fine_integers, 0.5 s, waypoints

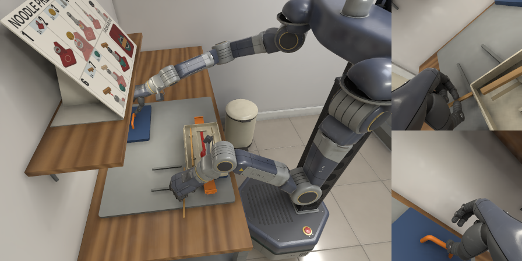R 741 -189 898, 42 -1 -91, 91 -1 42, 35, tips 15 23 124, 24 72 125, 6 73 125, -10 40 65, -21 39 58. L 540 197 829, 7 -1 -100, -100 1 -7, 0, tips 17 -35 106, 19 -53 108, 7 -44 65, -10 -41 59, -21 -41 53. Base. Camera 502 597 1534, -3 -70 -72, -99 10 -5
74053,-18925,89811,19909,19711,4321,3490,1519,2255,12408,2353,7214,12500,608,7276,12492,-991,4024,6480,-2129,3893,5826,54034,19691,82870,-21728,22009,-869,0,1736,-3550,10591,1900,-5280,10832,659,-4396,6522,-962,-4089,5854,-2129,-4050,5284,0,0,0

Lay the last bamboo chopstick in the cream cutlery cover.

74040,-18928,89818,19907,19712,4323,2075,1526,2924,12362,2353,6652,12475,607,6739,12468,-989,4025,6469,-2133,3888,5866,52987,18308,90770,-21881,22130,-634,0,1754,-3847,10442,1991,-4882,10618,657,-4389,6514,-1061,-4207,5740,-2070,-4002,5319,-3,-3,1
